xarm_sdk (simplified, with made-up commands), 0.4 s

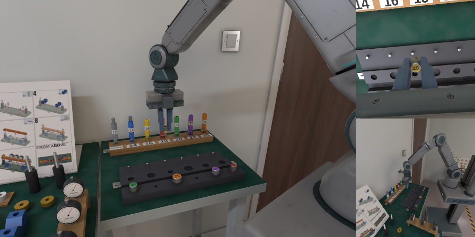R 556 124 119, -1 0 -100, -30 -95 1, 14. Base. Camera 12 471 392, 76 -55 -35, -59 -81 1
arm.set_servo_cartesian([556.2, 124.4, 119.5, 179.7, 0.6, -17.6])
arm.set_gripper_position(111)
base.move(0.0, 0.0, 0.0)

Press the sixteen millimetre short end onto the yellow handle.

arm.set_servo_cartesian([654.5, 124.8, 144.6, 180.1, 0.2, -17.6])
arm.set_gripper_position(3)
